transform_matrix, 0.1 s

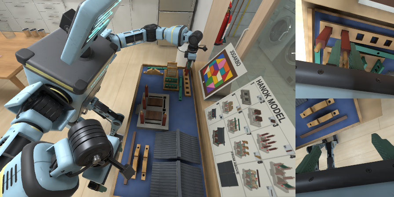R 402 -363 1030, 0 0 -100, -1 -100 0, 110. L 612 423 906, 0 -1 -100, 15 -99 1, 17. Base. Camera 549 -438 1506, -18 62 -76, 96 27 -1
right matrix: 1.000 -0.009 0.003 0.402 -0.009 -1.000 0.005 -0.363 0.003 -0.005 -1.000 1.030; gripper: 0.110
left matrix: 0.989 0.148 0.002 0.612 0.148 -0.989 -0.007 0.423 0.001 0.008 -1.000 0.906; gripper: 0.017
base: 0.000 0.000 0.000

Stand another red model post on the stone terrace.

left matrix: 0.989 0.148 0.002 0.612 0.148 -0.989 -0.007 0.422 0.001 0.007 -1.000 0.932; gripper: 0.000
